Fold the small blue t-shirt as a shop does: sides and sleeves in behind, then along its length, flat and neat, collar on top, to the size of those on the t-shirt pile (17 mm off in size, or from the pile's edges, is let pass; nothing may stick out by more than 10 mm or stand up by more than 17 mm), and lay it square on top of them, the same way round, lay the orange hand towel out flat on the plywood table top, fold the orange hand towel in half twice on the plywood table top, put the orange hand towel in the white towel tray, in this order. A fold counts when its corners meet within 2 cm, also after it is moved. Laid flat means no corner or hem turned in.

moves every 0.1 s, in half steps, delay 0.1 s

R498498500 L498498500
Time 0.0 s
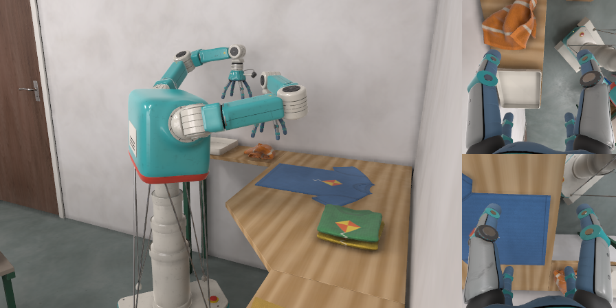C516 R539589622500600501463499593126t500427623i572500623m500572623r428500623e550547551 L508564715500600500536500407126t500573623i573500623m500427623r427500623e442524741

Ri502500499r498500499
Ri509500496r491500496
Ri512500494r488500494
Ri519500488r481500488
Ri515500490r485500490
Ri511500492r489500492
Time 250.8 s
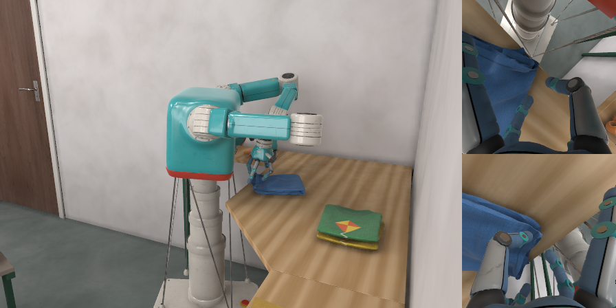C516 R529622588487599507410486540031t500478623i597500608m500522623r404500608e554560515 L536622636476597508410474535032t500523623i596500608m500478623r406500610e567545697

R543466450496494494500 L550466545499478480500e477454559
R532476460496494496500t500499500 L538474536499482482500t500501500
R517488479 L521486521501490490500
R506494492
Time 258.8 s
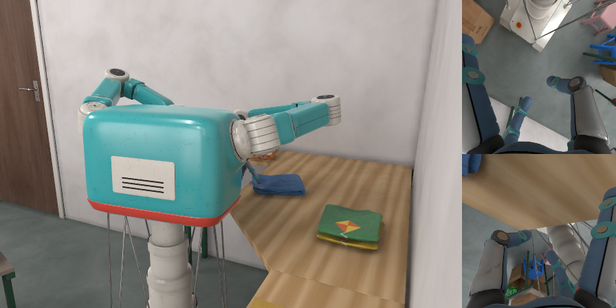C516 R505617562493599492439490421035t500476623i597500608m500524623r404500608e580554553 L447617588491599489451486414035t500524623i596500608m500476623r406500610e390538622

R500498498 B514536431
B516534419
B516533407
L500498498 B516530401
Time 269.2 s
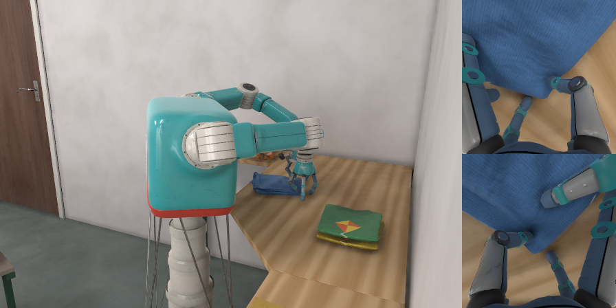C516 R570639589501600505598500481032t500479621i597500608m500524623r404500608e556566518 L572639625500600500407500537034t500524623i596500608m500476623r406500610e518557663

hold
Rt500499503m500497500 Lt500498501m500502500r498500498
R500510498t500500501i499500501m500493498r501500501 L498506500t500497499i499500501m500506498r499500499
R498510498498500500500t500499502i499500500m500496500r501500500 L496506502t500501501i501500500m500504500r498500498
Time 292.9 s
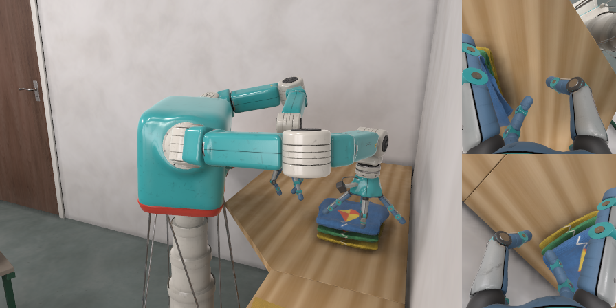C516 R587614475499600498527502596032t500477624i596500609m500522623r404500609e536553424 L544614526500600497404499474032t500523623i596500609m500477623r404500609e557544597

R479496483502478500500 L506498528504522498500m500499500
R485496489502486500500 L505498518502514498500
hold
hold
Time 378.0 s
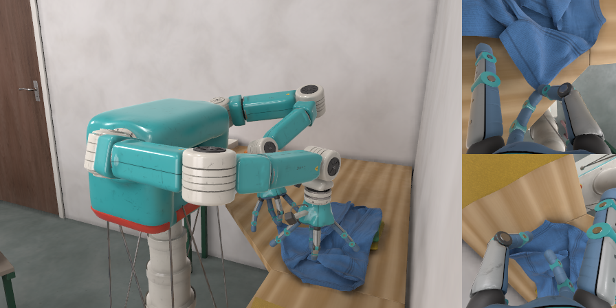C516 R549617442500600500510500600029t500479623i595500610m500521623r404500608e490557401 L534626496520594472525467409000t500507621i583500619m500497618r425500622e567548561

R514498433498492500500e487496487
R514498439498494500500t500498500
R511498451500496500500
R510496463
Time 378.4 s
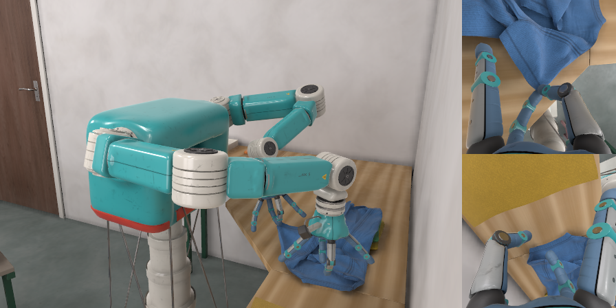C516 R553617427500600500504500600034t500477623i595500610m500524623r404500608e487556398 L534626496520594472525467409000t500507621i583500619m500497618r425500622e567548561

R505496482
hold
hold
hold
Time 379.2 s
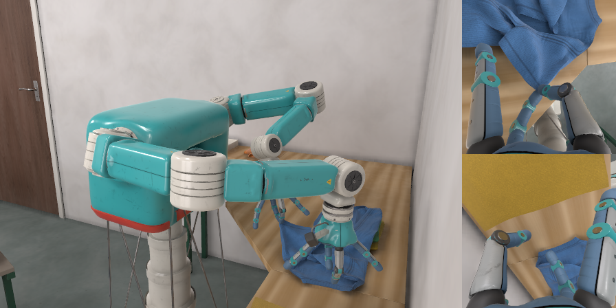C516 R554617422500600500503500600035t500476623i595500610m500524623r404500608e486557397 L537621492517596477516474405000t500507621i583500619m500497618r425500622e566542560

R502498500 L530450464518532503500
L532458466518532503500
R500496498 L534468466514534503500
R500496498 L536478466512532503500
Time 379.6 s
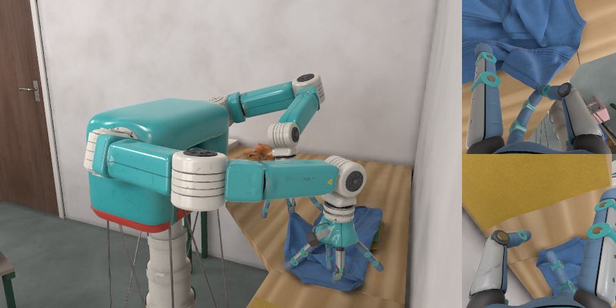C516 R555617422500600500503500600035t500476623i595500610m500524623r404500608e487557398 L542613486511598485496486401000t500507621i583500619m500497618r425500622e564538558

R502496498 L540486466512532503500
R502498496 L542488468510532501500
R502498496 L544490468510532501500
R500496496 L546490469508532502500
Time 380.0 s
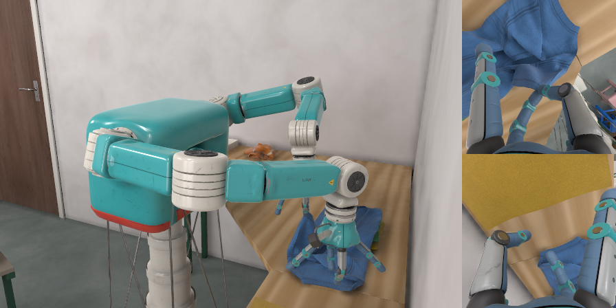C516 R556617421500600500503500600035t500476623i595500610m500524623r404500608e487557398 L553610478506600492470494405000t500507621i583500619m500497618r425500622e563541552

R500496494 L544494468508532502500
R500496494 L544496470506532500500
R500498496 L544504472506534500500
R500498496 L546514473506536502500
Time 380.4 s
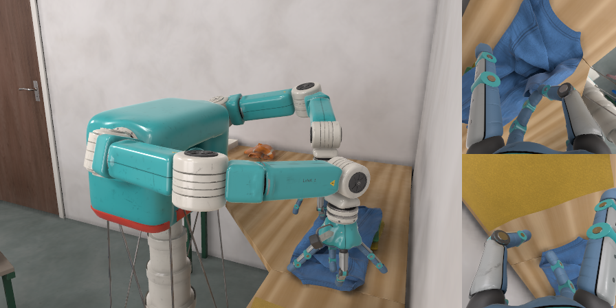C516 R556617420500600500503500600035t500476623i595500610m500524623r404500608e487557398 L563610471503600496448498414000t500507621i583500619m500497618r425500622e561545545

R500500496 L548526473506536502500
R500500494 L546532473504534502500
R500498496 L541538476502532500500
R500498496 L535538480502526500500
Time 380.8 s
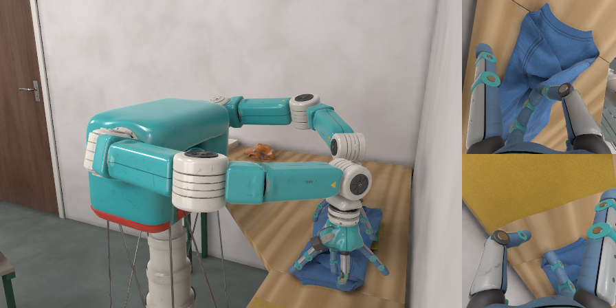C516 R556617419500600500503500600035t500476623i595500610m500524623r404500608e487558398 L572616465500600499430499428000t500507621i583500619m500497618r425500622e558552538

R502498496 L531538484502522500500
R502500496 L527538486500518500500
R500500498 L525540489498516498500
R500500500 L523542491500512498500
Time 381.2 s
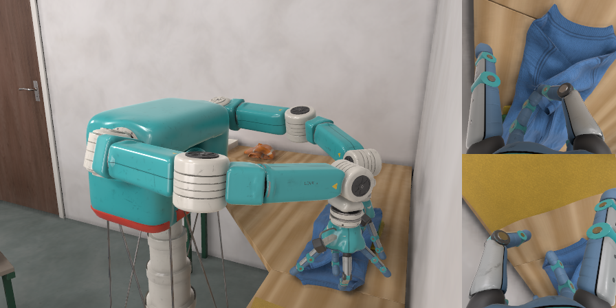C516 R557618418500600500503500600035t500476623i595500610m500524623r404500608e487558398 L578625462499600500420500440000t500507621i583500619m500497618r425500622e554560530

R502500500 L514536493500508498500
L506524494500504500500
L504510500500502500500
R498496500
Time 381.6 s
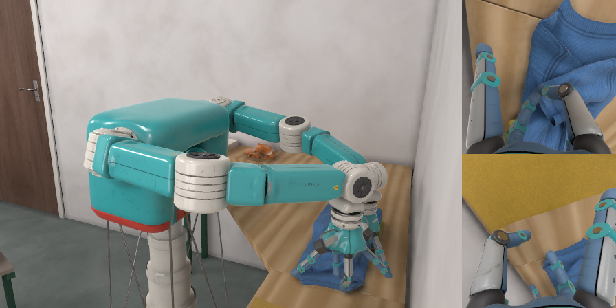C516 R558618418500600500503500600035t500476623i595500610m500524623r404500608e488558399 L581633460500600500417500444000t500507621i583500619m500497618r425500622e549567524

hold
hold
hold
hold
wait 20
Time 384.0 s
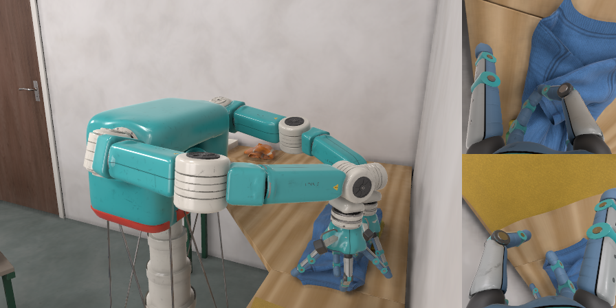C516 R558618417500600500503500600035t500476623i595500610m500524623r404500608e488558399 L582632460500600500417500445000t500507621i583500619m500497618r425500622e548567524

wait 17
L502502498496500498500
L504508494494500496500
L504510494494500496500
L504508494494500496500i502500498
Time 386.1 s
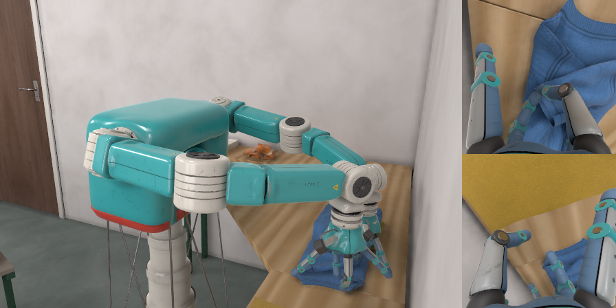C516 R558618417500600500503500600035t500476623i595500610m500524623r404500608e488558399 L582634459502600497417500445000t500507621i583500619m500497618r425500622e549568525

Lt500485490i504500497m500518486r494500498
Lt500498498i506500496m500501498r488500494
Lt500510502i512500491m500487504r485500491
Lt500512503i511500492m500484505r485500490
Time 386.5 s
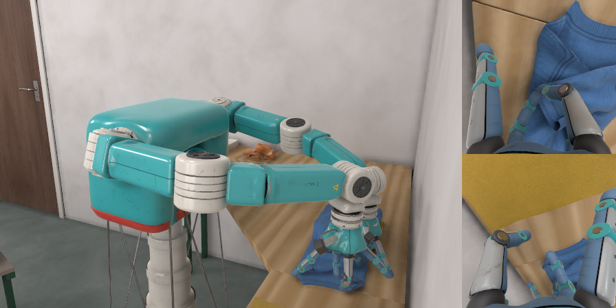C516 R558618417500600500503500600035t500476623i595500610m500524623r404500608e488558399 L583635459503600495417500445000t500507621i583500619m500497619r419500620e549568525

Lt500511503i507500495
Lt500505501m500492502r493500494
Lt500501500i504500497m500498501
Li504500497
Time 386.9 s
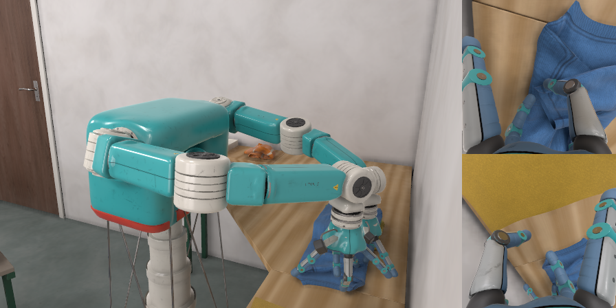C516 R558618417500600500503500600035t500476623i595500610m500524623r404500608e488558399 L583635459503600495417500445023t500518623i593500612m500482623r405500610e549568525

hold
hold
L502498502
L506496506
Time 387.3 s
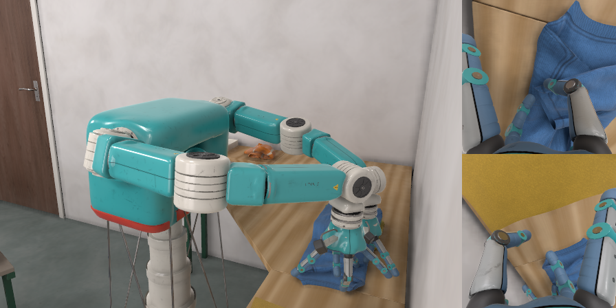C516 R558618417500600500503500600035t500476623i595500610m500524623r404500608e488558399 L583635459503600495417500445023t500518623i596500609m500482623r404500608e549568525

L508494508
L507490510
L503482510
L499474510500498500500
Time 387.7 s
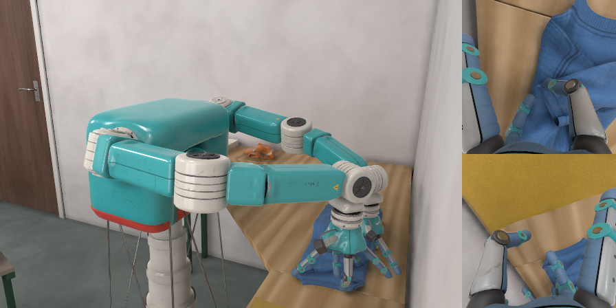C516 R558618417500600500503500600035t500476623i595500610m500524623r404500608e488558399 L585634460503600495417500445023t500518623i596500609m500482623r404500608e551567527

L495462510500494500500
Rm500501500 L490454507500492500500t500501500m500499500
R500498500500498500500 L483456513500488500500
R504498500t500499500m500502500 L471468520500482502500t500502500m500497500
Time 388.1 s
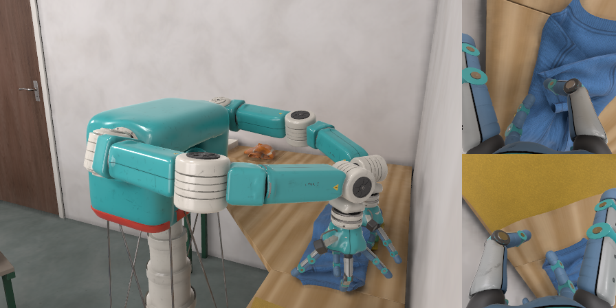C516 R558618417500600500503500600035t500476623i595500610m500524623r404500608e488558399 L584626462503600496419500441023t500519623i596500609m500482623r404500608e555561532

R508498502500496500500 L454474529502476502500
R512498503500494500500t500498500 L436476534504470504500t500503500m500497500
R516500503500494500500 L422478536504466504500t500502500
R520500505500492500500t500498500m500501500 L416482531504464504500t500503500m500497500e512462531
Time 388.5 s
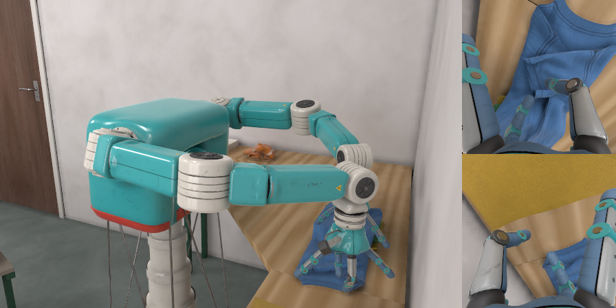C516 R559619417500600500500500600038t500475623i595500610m500526623r404500608e489559400 L575622468502600497430500429028t500521623i596500609m500480623r404500608e560556540

R524500507500492498500 L419488519502464504500
R526502509498492498500m500501500 L424490504502466502500t500503500m500497500
R529504522498492500500 L428498490502468502500
R532504538500490500500 L427500478500470502500t500503500m500497500
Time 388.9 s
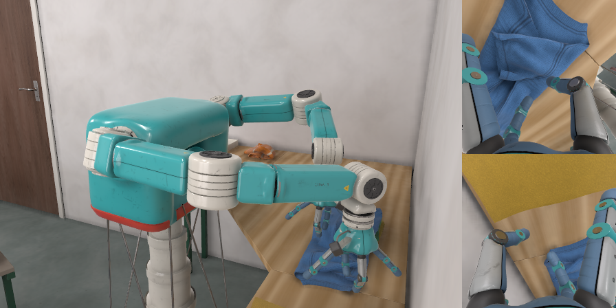C516 R565620419500600500494500600040t500473623i595500610m500527623r404500608e495560408 L556619472501600500453500412034t500524623i596500609m500477623r404500608e560549542

R535506554500490500500 L427504476500470500500
R535508562500490500500 L431506476500472500500t500502500m500497500
R529508560 L451508481500480500500
R521508551500496498500 L471508486500486500500
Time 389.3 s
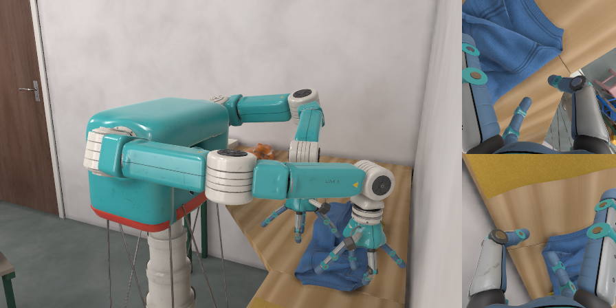C516 R573622431499600500486500599041t500473623i595500610m500527623r404500608e502563421 L542621467500600500473500404040t500527623i596500609m500474623r404500608e556549535

R515508545 L487508483500490500500
R512508537 L499508476
R510506533 L506510468500496500500
R507506526 L510510463
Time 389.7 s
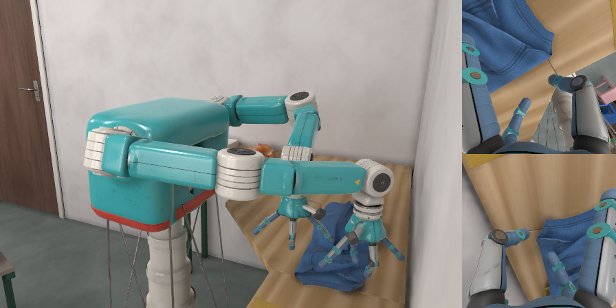C516 R576624439500600500485500599041t500473623i595500610m500527623r404500608e505564427 L539623463500600500479500402041t500527623i596500609m500473624r404500608e554550532

R501504520 L510508465
R497502514 L507504474
R498500506 L505500486
hold
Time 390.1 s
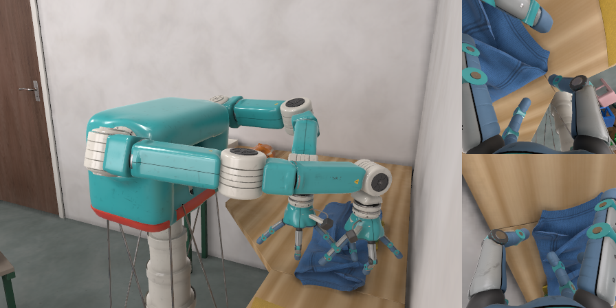C516 R577626444500600500485500599041t500473623i595500610m500527623r404500608e506565430 L542626456500600500480500402041t500527623i596500609m500473624r404500608e550554525

hold
hold
R500508502502500500500t500501500m500499500 L500510498502498498500t500499500m500501500
R500522502506502500500m500500501 L500524492506496494500
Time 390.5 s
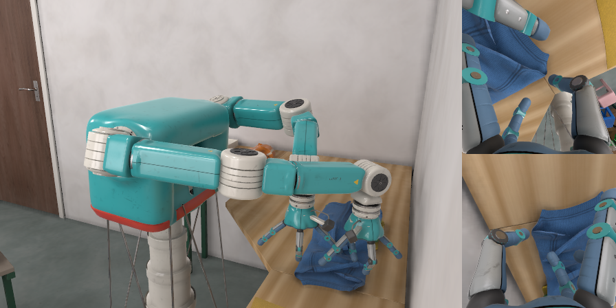C516 R577627444500600501485499599041t500473623i595500610m500527623r404500608e506566431 L542626455501600501480501402041t500527623i596500609m500473624r404500608e549555525

R500536502510502503500t500505498i501500499m500494498r501500501 L499534490508494494500t500496499i499500501m500507498r501500501
R498496500500500500500t500502500m500498500r500500501 L498498500500500500500t500499500i500500499m500501500r500500501
Rt500505499m500492498r501500501 Lt500496499i499500501m500506498r501500501
Rt500508497i498500501m500487495r504500503 Lt500493497i496500503m500510496r505500504
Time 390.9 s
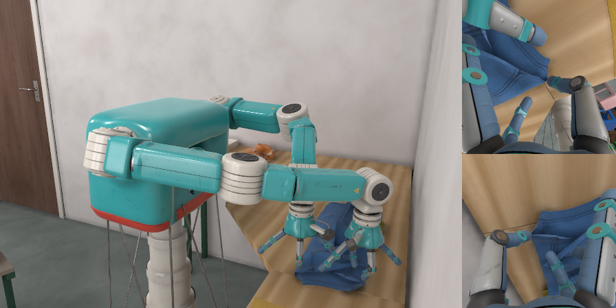C516 R578628444500600503486498599034t500476622i594500610m500524622r403500608e506568432 L542629454502600502481503402035t500525623i595500609m500476623r403500608e547557522

Rt500513495i496500503m500481492r506500505 Lt500490496i495500504m500514494r506500505
Ri494500505m500486493r507500505 Li495500504m500510496r506500504
Rt500493503i499500501m500510504r501500501 Lt500506503i500500501m500491504r501500500
R498500502t500488505i507500494m500517507r492500493 L498498500i505500496m500488505r492500493
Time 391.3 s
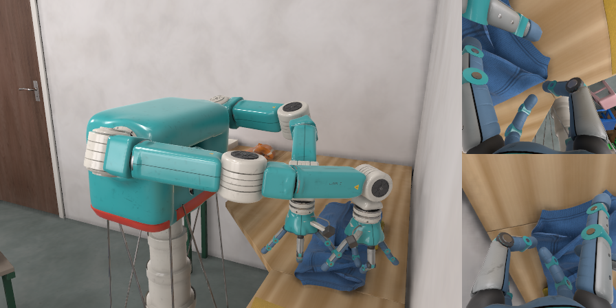C516 R577628444500600502486498599006t500488618i588500616m500507616r413500616e506567431 L542629454502600502481503402014t500516619i591500613m500488618r413500616e548556523

R498504500502500498500r490500492 L498502498502500498500t500508503
R500510500504502496500r493500494 L498510498502500496500r490500492
R500514500506502494500i506500495r495500495 L498514496502498496500
R500518500506500494500m500501500r498500498 L498516496r495500495
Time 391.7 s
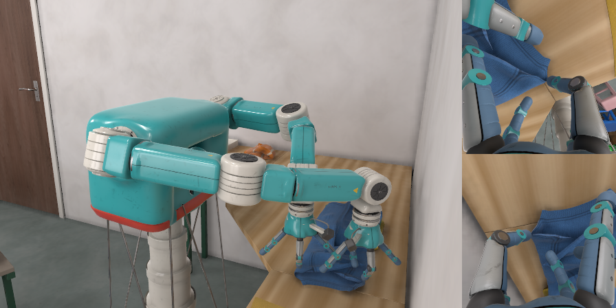C516 R578631444502600505487495599036t500475623i593500612m500524623r405500610e505569429 L542631454503600504482504402035t500525623i595500610m500476623r406500611e546558522

R500520500504500496500i503500497 L498518498502500498500r498500498
R500520500 L500518500r499500499
R498518502502500498500 L500518502
R498518502i501500499 L498520500r497500497
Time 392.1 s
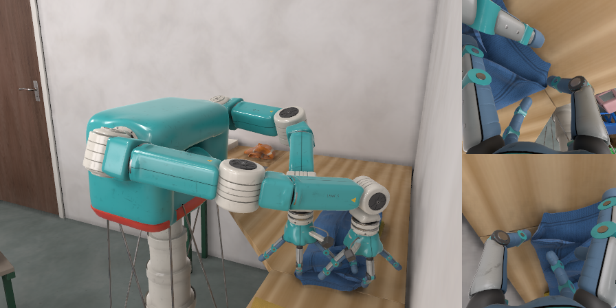C516 R578636444504600508486493599036t500475623i595500609m500525623r404500608e505572428 L542635453504600505482505402035t500525623i595500610m500476623r406500610e545560520

R498518500 L498520500
R498516500 L498516500
R500512500 L500510502
R500506500 L498506502
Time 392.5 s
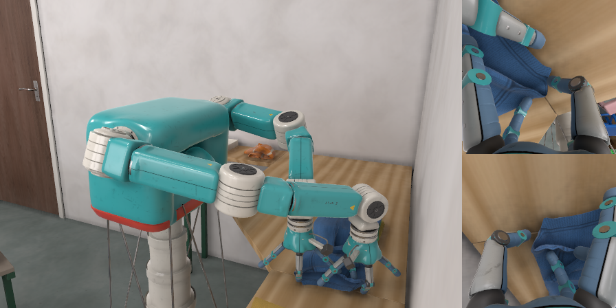C516 R578639444505600508487493599036t500476623i596500608m500525623r404500608e504574429 L542639453504600505482505402035t500525623i595500610m500476623r406500610e545563520

R498504502
L500500500
hold
Lm500499500
Rt500499500m500500501 Lm500499501
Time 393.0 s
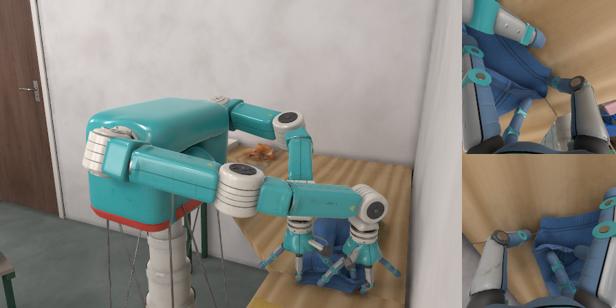C516 R578639444505600508486493599036t500475623i596500608m500524623r404500608e505574429 L542640453504600505482505402035t500525623i595500610m500476623r406500610e544563520

Lm500498501
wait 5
Rt500499501 Lm500498501
hold
hold
hold
hold
Lm500497501
hold
hold
hold
hold
Rm500501501
hold
hold
hold
R498504498t500502499m500497499 L500500498t500497499m500503499r498500498
R498504496t500507498i498500502m500490497r502500502 L500502496t500490497i499500500m500514495r500500499
R500504496t500514494i495500504m500480491r505500504 L498502494t500482492i497500502m500526487r502500502
R500502494t500515493m500478489r505500504 L498500494t500476486i495500504m500535477r504500503
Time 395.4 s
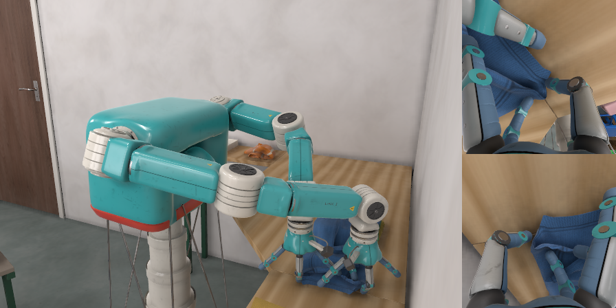C516 R578640443505600508486493599022t500482621i595500610m500517621r405500610e505574430 L542640453504600505482505402016t500515620i592500612m500486619r408500612e544564519

R498500494t500519489i495500504m500473483r505500504 L498498494t500480488i496500503m500527481r505500504
R498498496t500517490i495500504m500477484r505500504 L498496496t500486492i497500502m500518488r505500504
R498496496i495500504m500482487r505500504 L496496496i498500501r506500504
R498496496t500514492i494500504m500481487r506500504 L496498496t500485490i499500501m500520486r504500502
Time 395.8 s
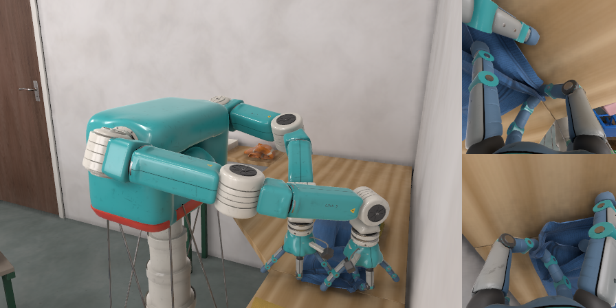C516 R578640442505600508487493599000t500491617i589500614m500505615r411500615e504575429 L542640451504600505482505402001t500509619i584500618m500495615r413500616e543564518

R500496496t500515491i494500504m500480486r506500504 L498498496t500483489m500521486r502500501
R500498496t500517490i494500504m500478485r506500504 L498498496t500483490m500519488r504500502
R500496496t500518489i494500503m500477484r506500503 L496498496t500483491m500518489r506500503
R498496494t500519488i495500503m500476483 L496498494t500481488m500521485
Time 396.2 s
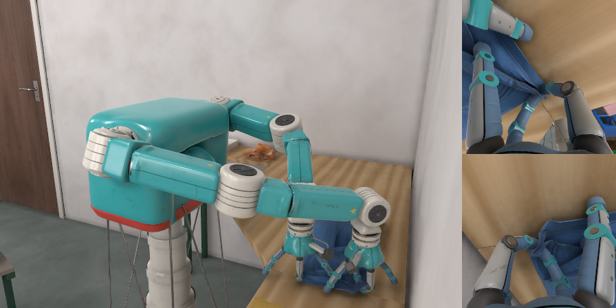C516 R578640441505600508486493599000t500491620i583500618m500505617r417500618e505575430 L542640451504600505482505402001t500510620i584500618m500496617r417500618e542565518

Rt500520486i496500502m500476481 L498498494t500480487m500523483r505500502
R498498496t500520486i496500502m500476481r504500502 L498498496r504500502
Rt500519488i497500501m500477483r504500502 Lm500523483
Rt500518488i497500501m500478484 Lt500481487m500522483r502500501
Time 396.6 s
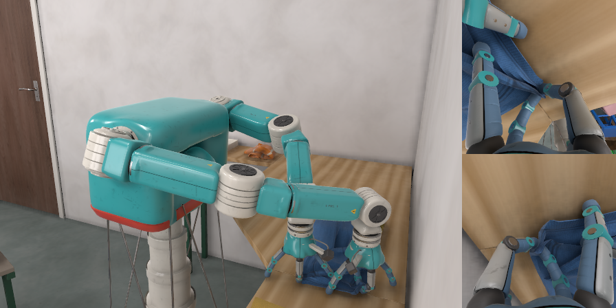C516 R578640440505600508487493599000t500492621i578500621m500505619r423500621e505575429 L542640450504600505482505402000t500509622i585500618m500495619r423500621e541565517

Rt500520486i497500501m500475480 Lt500480485m500524480
Rt500521484m500473477 Lt500478484m500526478
R500500500t500522483m500473476 Lt500478483m500527477
Rm500472476
hold
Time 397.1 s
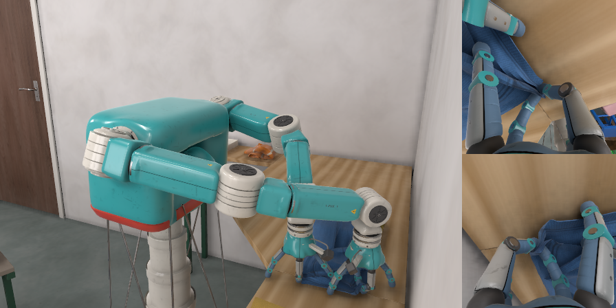C516 R578640440504600508487493599000t500492621i577500621m500505619r424500622e505575430 L542640450504600505482505402000t500509621i585500618m500495619r424500622e541565517

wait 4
R500494500500502500500 L500494502
R500490502500504500500 L502488506498502502500
R500484504500506500500 L503482510496504504500e523496517
R502478504500510500500 L505478514496506504500
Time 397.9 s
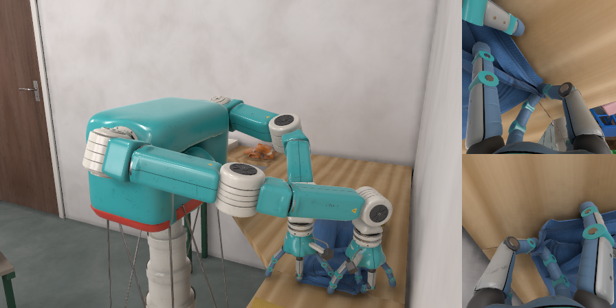C516 R579639440504600508489493599000t500492621i576500622m500505619r424500622e505574430 L542639450503600504481504402000t500509621i585500618m500495619r424500622e543564519

R502476504502510500500 L507478518498508504500
R502478506502512498500 L507476518498508504500
R504480506502512498500 L507478520500508502500
R504480506502512500500 L509480521500510500500
